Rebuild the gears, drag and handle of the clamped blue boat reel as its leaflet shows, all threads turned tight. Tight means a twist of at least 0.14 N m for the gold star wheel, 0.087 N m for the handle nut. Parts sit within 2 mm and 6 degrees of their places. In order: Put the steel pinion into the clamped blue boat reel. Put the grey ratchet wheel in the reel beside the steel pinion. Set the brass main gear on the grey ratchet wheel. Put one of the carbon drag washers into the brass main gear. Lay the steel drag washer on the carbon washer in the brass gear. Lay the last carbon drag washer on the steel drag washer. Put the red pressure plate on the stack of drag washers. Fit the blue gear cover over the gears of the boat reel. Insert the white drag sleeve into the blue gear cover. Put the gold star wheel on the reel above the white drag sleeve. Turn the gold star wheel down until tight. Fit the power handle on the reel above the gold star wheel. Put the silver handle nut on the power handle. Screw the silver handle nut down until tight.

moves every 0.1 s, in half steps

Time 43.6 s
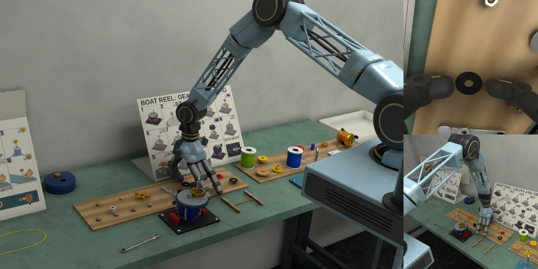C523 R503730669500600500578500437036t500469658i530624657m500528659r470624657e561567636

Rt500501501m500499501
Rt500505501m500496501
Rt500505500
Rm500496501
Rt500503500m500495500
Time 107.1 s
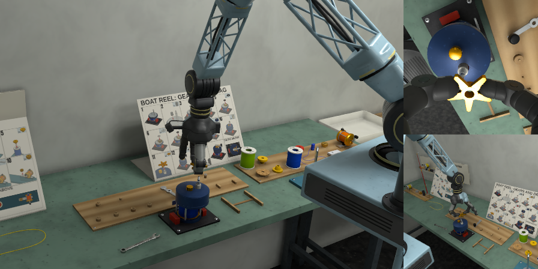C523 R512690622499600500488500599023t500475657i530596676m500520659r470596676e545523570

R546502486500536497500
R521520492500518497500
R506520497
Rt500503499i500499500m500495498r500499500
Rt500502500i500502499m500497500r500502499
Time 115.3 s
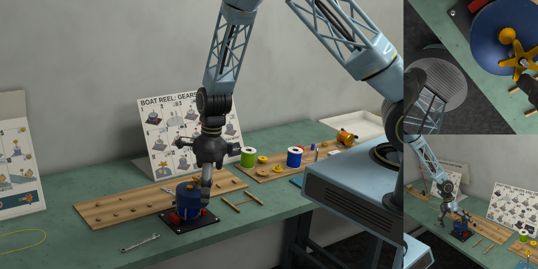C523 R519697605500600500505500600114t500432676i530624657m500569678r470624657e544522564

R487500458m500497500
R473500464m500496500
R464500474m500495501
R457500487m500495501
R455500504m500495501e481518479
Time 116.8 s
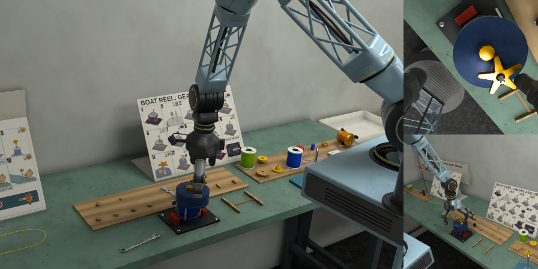C523 R515697611500600500505500600112t500432676i530624657m500567678r470624657e541525565

R534498472
R525500461
R508500456
R497500456m500497500
R495500473
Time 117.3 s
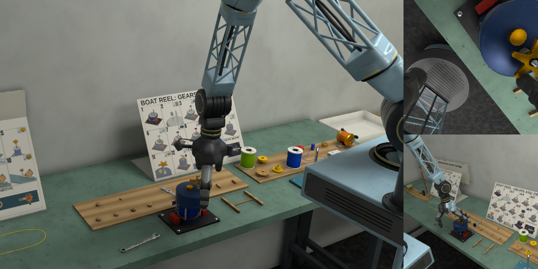C523 R518697601500600500505500600114t500432676i530624657m500569677r470624657e543522562

R498500490m500495500
Rm500496501
Rm500496501
R497500497m500496501
R484500488
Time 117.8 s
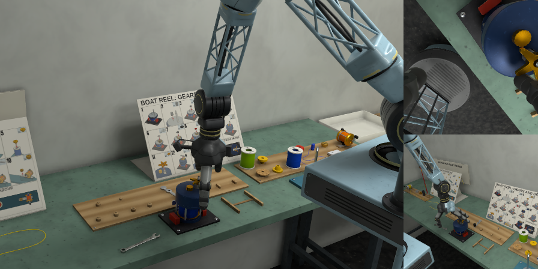C523 R518697600500600500506500600111t500432676i530624657m500566678r470624657e543522561

R471500478
R460500482
R453500495m500497500
R455500513
R463500528
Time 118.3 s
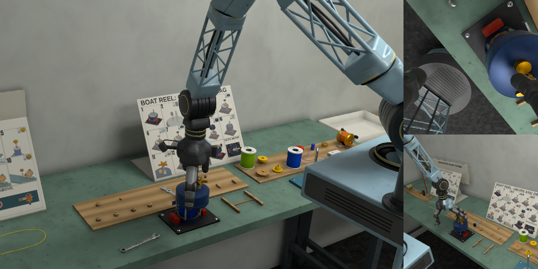C523 R507697599501600500506500600107t500432676i530624657m500562678r470624657e539525555

R476500538m500501500
R489500541m500503500
R504500545
R519500545m500505500
R531500534m500505500e510496528
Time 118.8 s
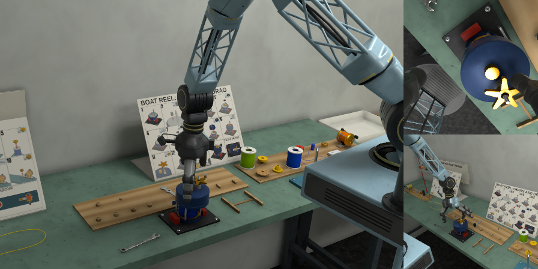C523 R507697610500600500505500600108t500432676i530624657m500563678r470624657e538527561

R540500521m500505500e514490524
R545498504e516486518
R545498490m500503499e519482512
R537500477e517482502
R530500468e511486494
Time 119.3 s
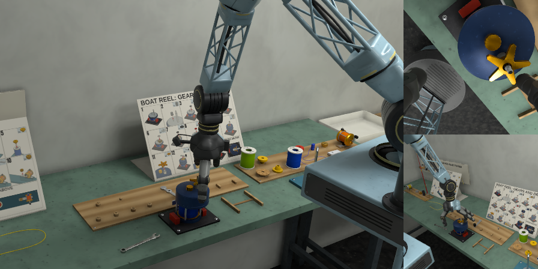C523 R518697608500600500505500600114t500432676i530624657m500569678r470624657e543524565

R515500457m500498500e506488481
R501500452e500492473
R486500457m500496501e493500466
R473500464m500495501e487504464
R462500479m500494501e483510468
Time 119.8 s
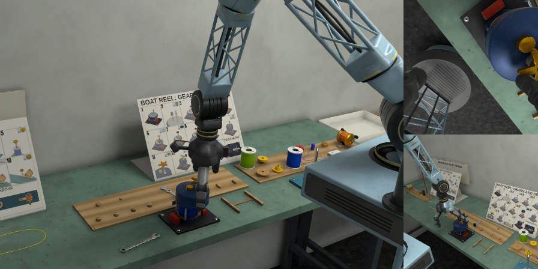C523 R516697598500600500506500600113t500432676i530624657m500569678r470624657e542522558

R456500489e482514475
R455500504m500496500e484516485
R461500521e484518496
R469500534e489516509
R480500542m500501500e492512520
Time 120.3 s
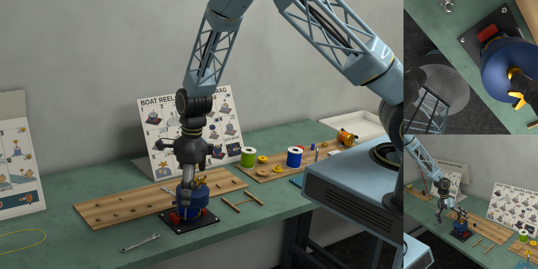C523 R505697601501600500506500600107t500432676i530624657m500562678r470624657e538527555

R497500547m500502500e498508528
R512500543m500503500e503502532
R520500532m500505500e507498528
R523498519m500505500e509494519
R524500509m500505500e509494514
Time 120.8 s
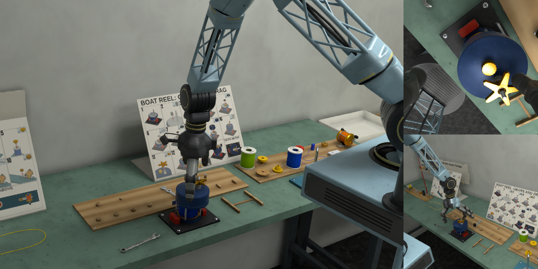C523 R508697610500600500505500600109t500432676i530624657m500564679r470624657e539527562

R523500502m500504499e509492508
R521500498m500504499e507494504
R520500494m500504499e504494501
R521500492e506494500
R522500491m500502500e504494498
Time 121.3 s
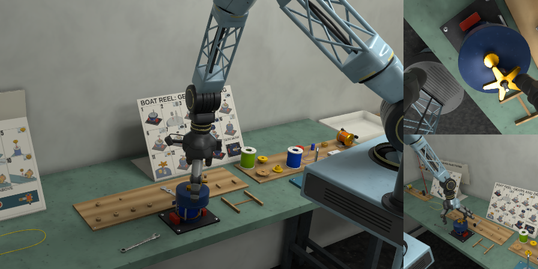C523 R511697609500600500503500600113t500432676i530624657m500569678r470624657e541525563

R520500494e503496497
R515500498m500498500e499500499
R509502508m500496501e494506500
R501502517m500495501
R495502520m500496501
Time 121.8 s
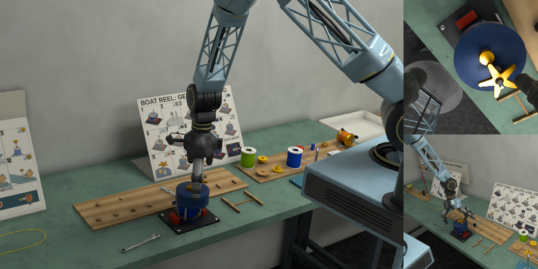C523 R512696611500600501503499600112t500432676i530624657m500567678r470624657e540525564

R491502519m500497500
R486500517m500498500
R488498513
R493490507m500501500
R499480504
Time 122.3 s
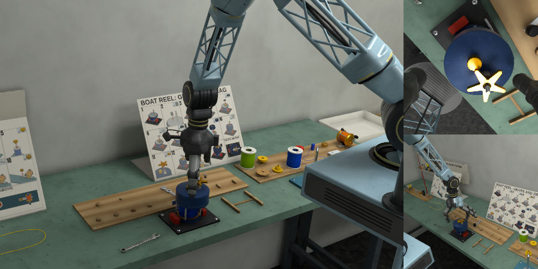C523 R509695615500600500505500600110t500432676i530624657m500565678r470624657e539527564

R500476503
R499478501
hold
R500496500
hold
hold
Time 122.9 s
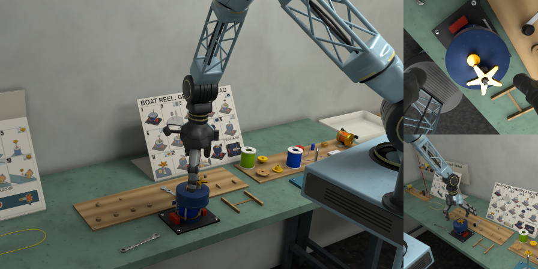C523 R509692615500600500505500600111t500432676i530624657m500566678r470624657e541525563

R500482503500504500500t500504500m500496500
R497470509500512500500t500507500m500493500
R491484524500536500500t500510500m500490500
R486512542500560500500t500510500m500489500
R482532552500572500500t500508500m500488500
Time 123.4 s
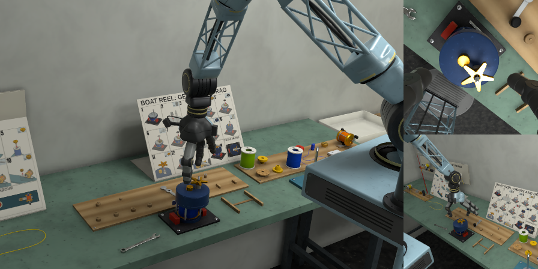C523 R508689620500600500531500595093t500440676i530624657m500556678r470624657e539526561

R481538556500578500500t500506500m500488497e451562503
R484538556500580500500t500506500m500488492e451568503
R481540556500580500500t500507500m500488487e455570507
R481544556501578501500t500508497m500489485e458570510
R484546553501576501500t500510493m500490490
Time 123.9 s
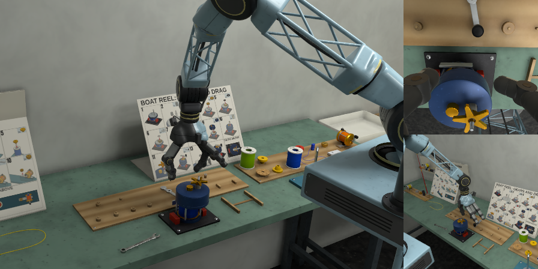C523 R502700636501600499587500548064t500449675i530624657m500536665r470624657e526545563

R486544542501562501500t500511488m500497495
R490538532501544501500t500511484m500497498
R495528517501526501500t500511488m500497500
R499518510500514500500t500508493m500497500
R499514507500508500500t500501503i500499501m500497499r500499501
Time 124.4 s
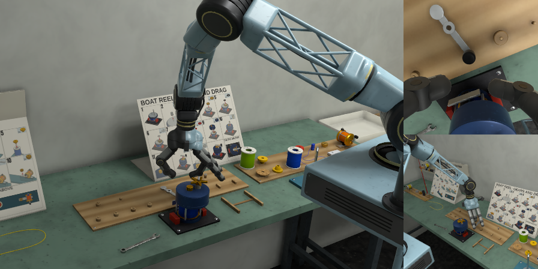C523 R500709643500600499599500512040t500466658i530624657m500530660r470624657e521557566

R497514506501506501500t500499504i500495504m500490496r500495504
R499514504501506501500t500496501i500500499m500499500r500501500
R500512503500506500500t500500497i500501499m500502501
R500514503500506500500t500502497
R500516503500504500500i500502499
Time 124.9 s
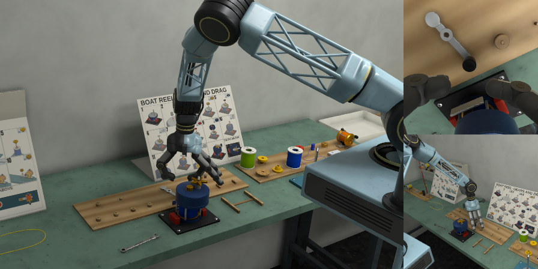C523 R500712644500600500600500507039t500465659i530624657m500527660r470625657e520560567

R500516503500504500500t500503499
R500514503
R499514501500502500500t500502500
R499514501500502500500
R499514501
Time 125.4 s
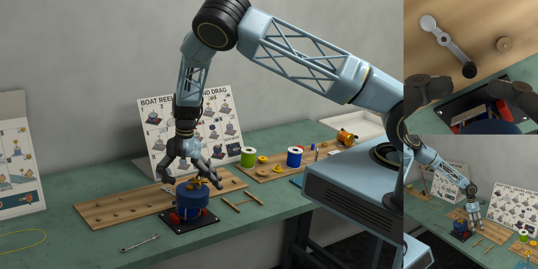C523 R499717645500600500600500504038t500468658i530625657m500529660r470625657e519563569

R501514501e494514497
R501514501e496512499
R500514500e497510503
R500508500
hold
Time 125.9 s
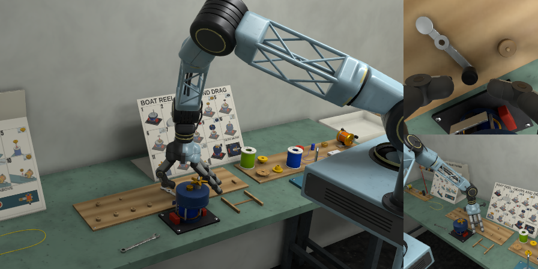C523 R499721645500600500600500503037t500469658i530625657m500529660r470625657e518566569

hold
R501510501500502500500
R501520501500504500500
R501524501
R500520500
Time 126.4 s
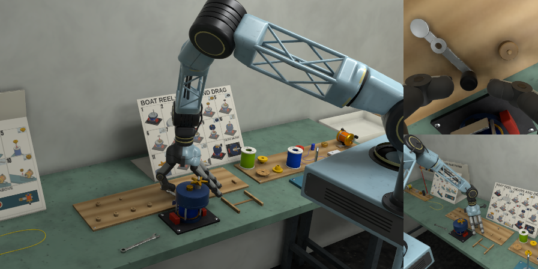C523 R499723645500600500600500502037t500469658i530625657m500529660r470625657e517569570

R500518500
R500516500t500501500m500498500
R500512500t500505500m500495500
hold
Rm500495500
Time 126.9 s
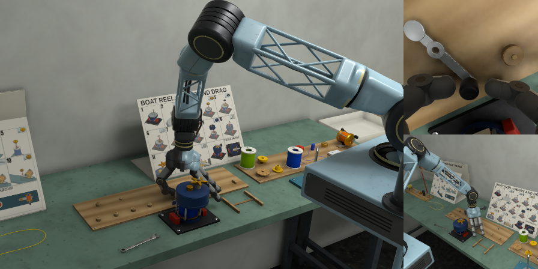C523 R499728645500600500600500502031t500472658i530625657m500525660r470625657e517571572

Rt500503500m500495500
Rt500503500m500495500
Rt500503500m500495500
Rt500504500m500495500
Rt500504500m500495500
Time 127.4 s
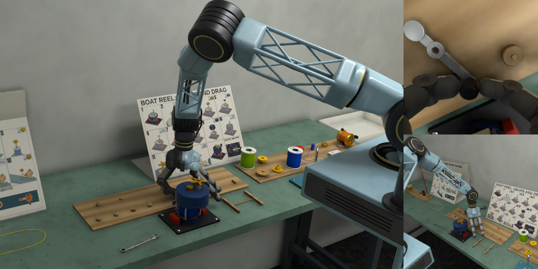C523 R499727645500600500600500502019t500476659i530625657m500518660r470625657e517571572

Rt500500499m500499499
Rt500502498i500498501m500496497r500497503
Rt500504497i500494505m500491495r500493506
R500496500t500506497i500492506m500489495r500493506
R500478500i500492506r500492506
R501456499t500507497i500492506m500489495r500492506
